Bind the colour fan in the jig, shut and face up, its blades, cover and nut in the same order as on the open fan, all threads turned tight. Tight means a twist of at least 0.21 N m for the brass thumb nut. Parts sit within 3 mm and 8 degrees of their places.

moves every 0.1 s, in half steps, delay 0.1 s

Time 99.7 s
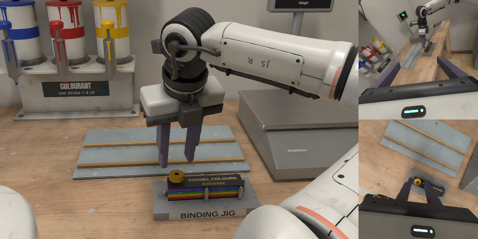C528 R498592384493596527592496538042e564536321 L421549330567538564556530423128e329581275

R500498498476476489500
R502500498478478489500
R503500496479478492500
R501498496483484494500e474484519
R500498500489490496500
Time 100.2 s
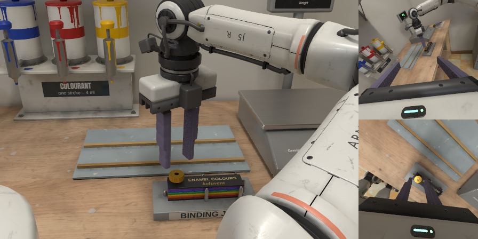C528 R498592383498600504582499558042e556531329 L421549330567538564556530423128e329581275

R502500500495494497500
hold
hold
R500500500500500500500
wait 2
R500508500500494500500
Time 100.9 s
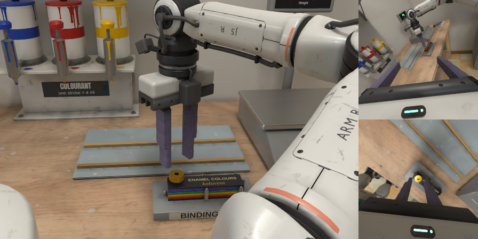C528 R499592383500600500579500561042e553529331 L421549330567538564556530423128e329581275

R500516500500486500500
R500524500500478500500
R500530500500474500500
R500530500500474500500
R498526502500478500500
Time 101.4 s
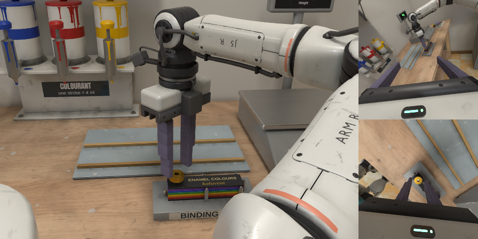C528 R499598383500600500567500574042e553532331 L421549330567538564556530423128e329581275

R498520502500484500500
R500516500500484500500
R500510500500466500500
R500502500500442500500
R500500498500418500500e500502500
